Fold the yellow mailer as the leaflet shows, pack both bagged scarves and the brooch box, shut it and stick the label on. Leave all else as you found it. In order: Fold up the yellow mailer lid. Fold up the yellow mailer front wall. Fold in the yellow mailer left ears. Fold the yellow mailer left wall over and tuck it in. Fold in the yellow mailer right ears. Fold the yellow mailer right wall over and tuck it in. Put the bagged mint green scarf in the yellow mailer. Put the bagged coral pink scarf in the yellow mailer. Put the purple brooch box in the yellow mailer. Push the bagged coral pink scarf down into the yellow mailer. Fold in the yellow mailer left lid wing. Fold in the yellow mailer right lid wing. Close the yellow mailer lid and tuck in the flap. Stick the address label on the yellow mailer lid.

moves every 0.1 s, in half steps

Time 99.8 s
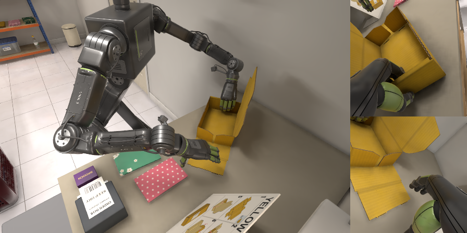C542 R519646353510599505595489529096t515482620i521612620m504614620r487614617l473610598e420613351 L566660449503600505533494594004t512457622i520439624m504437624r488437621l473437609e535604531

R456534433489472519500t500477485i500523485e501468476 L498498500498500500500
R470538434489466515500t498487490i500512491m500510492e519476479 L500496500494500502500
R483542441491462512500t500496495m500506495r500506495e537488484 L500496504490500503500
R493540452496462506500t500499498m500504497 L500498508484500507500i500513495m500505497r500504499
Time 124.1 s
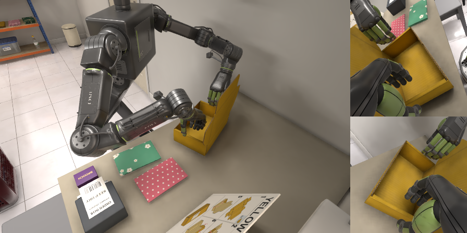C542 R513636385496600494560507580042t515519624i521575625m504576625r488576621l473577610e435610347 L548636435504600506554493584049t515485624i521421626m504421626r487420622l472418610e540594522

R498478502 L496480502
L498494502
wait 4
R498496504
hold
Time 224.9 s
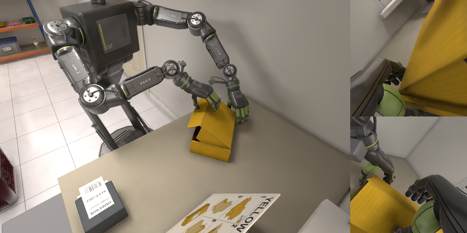C542 R534627409529595491591469474061t516505624i521582626m504581625r487582622l473585609e428602389 L571653418505598483472518594067t515494624i521413625m504412625r487412622l473410609e527571503

R508518494t499503501
R508518494500502498500t499505501
R508520496500500496500t499506500
R506514498498500496500t499507500
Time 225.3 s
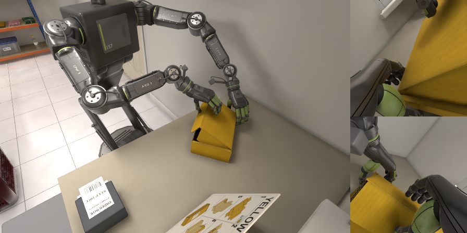C542 R536632408530595491591468473060t515506624i521582626m504581625r487582622l473585609e428604391 L571653418505598483472518594067t515494624i521413625m504412625r487412622l473410609e527571503

Rt500508500
Rt500508500
Rt500508500
Rt500508500
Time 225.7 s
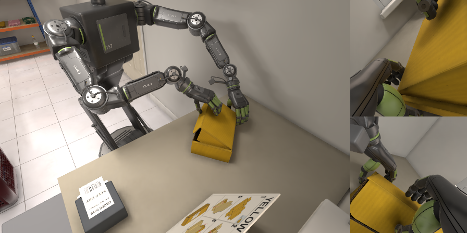C542 R536632408531595491591468473057t515510624i521582626m504581625r487582622l473585609e428605391 L571653418505598483472518594067t515494624i521412625m504412625r487412622l473410609e527571503

hold
Rt500507500
hold
Rt501506500 Li501501500
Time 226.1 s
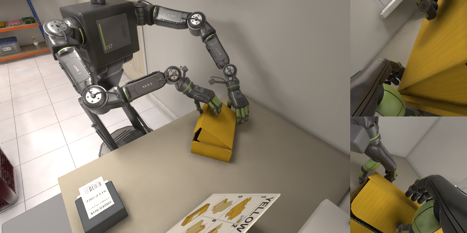C542 R536632408531595491591468473055t514512624i521582626m504581625r487582622l473585609e428605391 L571653418505598483472518594067t515494624i521412625m504412625r487412622l473410609e527571503

Rt501506500
R502500498500500500500
R510506495502498504500
R517512491502498504500
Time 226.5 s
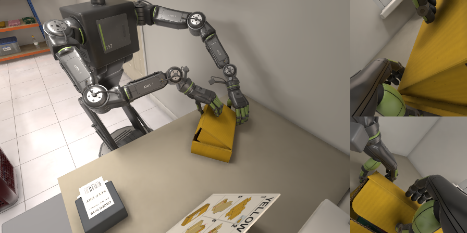C542 R538633407529595492592470474054t515512624i521582626m504581625r487582622l473585609e429604391 L571653418505598483472518594067t515494624i521412625m504412625r487412622l473410609e527571503

R508516492500500496500t501505500
R498520500497500488500
R490522503493500480500
R486520503493500478500
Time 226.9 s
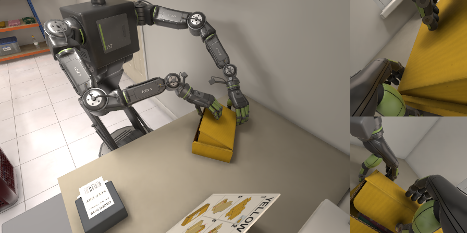C542 R538637407537592489589461475054t515512624i521582626m504581625r487582622l473585609e427608392 L571653418505598483471518594067t515494624i521412625m504412625r487412622l473410609e527571503

R490512501497500486500 Li502502500
Rt501504500 Li502502501
hold
hold
R494506496508494504500t501504500
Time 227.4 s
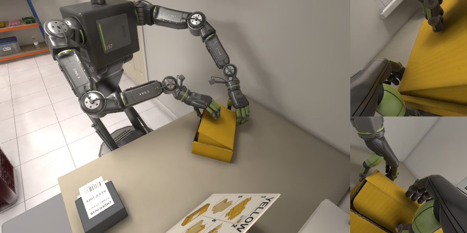C542 R537638407541591488587458475054t515512624i521582626m504581625r487582622l473585609e424611393 L572653418505598483471518594067t515494624i521412626m504412625r487412622l473410609e527571503

R486514491513490513500 Li501503500
R484516493513494523500e509466480
R484518499510498531500t500504500
R488516501508500529500t500503500
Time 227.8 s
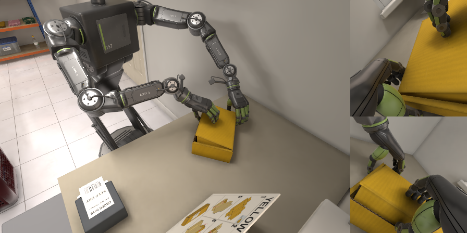C542 R534642407527596498594474476054t516514625i521582626m504584625r487582622l473585609e425606389 L571653418505598483472518594066t515494624i522414626m504412625r487412622l473410609e527571503

R492514502507500520500t499502500
R492512502505500516500t499498500
R492510502503500516500t499497500m500496501 Li500501499
R494508502t499496500 Li499500499
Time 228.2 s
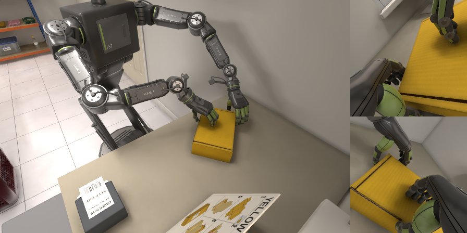C542 R532645407513599502596488476054t515514625i521582626m504584625r487582622l473585609e429603390 L571653418505598483472518594066t515494624i522414626m504412625r487412622l473410609e527571503

Rt500498500m500496500
Rt500499500m500496500
Li500499500
R496494500500502500500t500506500i500494500m500492500r500494500l500495500 L500492502
R487472485496510494500t500512500i500488500m500487500r500488500l500489500 L510470509498496498500
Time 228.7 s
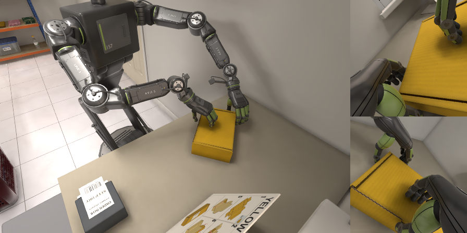C542 R532645407512599501596489474048t515515625i521579626m504577626r487579622l473581609e429603390 L572652419505598483472518594066t515494624i521413625m504412625r487412622l473410609e527571503

R474450467491518487500i500488500m500494500l500489500 L521446517496492498500
R456446454487520483500t500504500i500494500m500495500r500495500l500496500 L523438527494490498500
R443458447487520481500r500498500l500497500 L516444539492490498500
R429478440487518479500t500504499i500497499m500496499e422510462 L507454558488494495500
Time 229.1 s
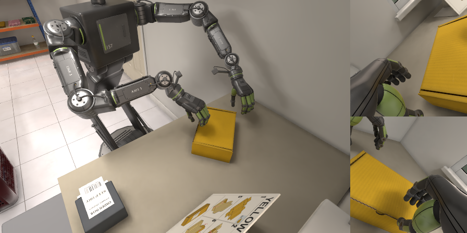C542 R522635396525596490589473462033t515522625i521570626m504570626r487571622l473573609e419604384 L576640425508597478466524591066t515494624i521413625m504412625r487412622l473410609e529561511

R417494437487514479500t500503500i500499500m500499500 L500462576486496495500
R411502435489514479500t500502500 L495466590484496493500
R411502435489514479500 L493464592482498493500
R409504437487514479500 L494468582484498493500
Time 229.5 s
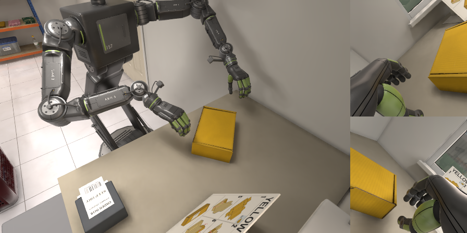C542 R504635381538590478578456456030t515525625i521569626m504570626r487570622l473572609e396607378 L576633444514593466465536586066t515494624i521413625m504412625r487412622l473410609e531560537

R407504441487514479500e394502494 L496474566488498495500
R407506443489514481500e396494498 L498486538492500498500
R405506443487514481500e400492505
R403508447487516483500e403488509
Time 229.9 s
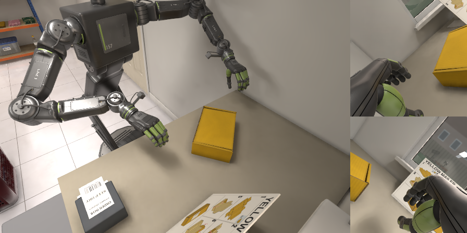C542 R483636368547581465566441453030t515524625i521569626m504570626r487570622l473572609e372607377 L576630451516591462465541584066t515494624i521413625m504412625r487412622l473410609e530563550

R401508449487516483500e409478511
R400506455487514483500
R400508459487514485500
R402506459487514487500 L498498502
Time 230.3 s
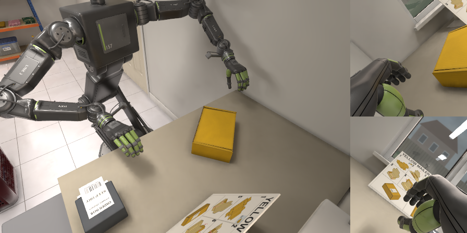C542 R462638358551571452553430453030t515524625i521569626m504570626r487570622l473572609e353600380 L576630451516591462465541584066t515494624i521413625m504412625r487412622l473410609e530563550

R400506459485516487500
R400508459485516485500
R400508459487514485500
R402506459487514485500
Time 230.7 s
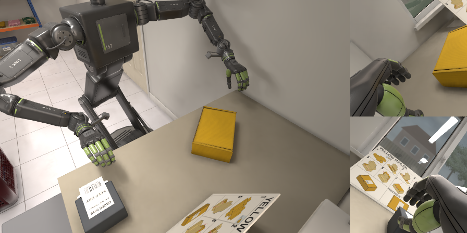C542 R440639348552560439540420456030t515524625i521569626m504570626r487570622l473572609e342590383 L576630451516591462465541584066t515494624i521413625m504412625r487412622l473410609e530563549

R404506461487514485500
R418510467489512489500
R435514474490510491500
R461528484494508494500e504516502
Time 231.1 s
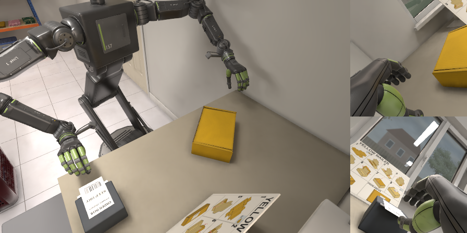C542 R423642341552551431530414459030t515525625i521569626m504570626r487570622l473572609e338585383 L576630451516591462465541584066t515494624i521413625m504412625r487412622l473410609e530563549

R484540495
R496528500
hold
hold
R500498502
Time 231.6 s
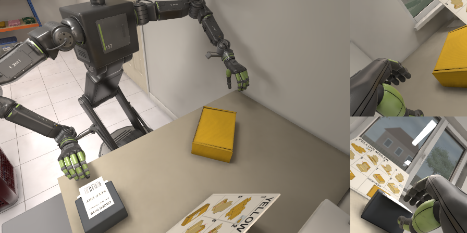C542 R423647341551550430529413459030t515524625i521569626m504570626r487570622l473572609e339589384 L576630451516591462465541584066t515494624i521413625m504412625r487412622l473410609e530563549

hold
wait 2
R500496502 L500500502
hold
L500498502
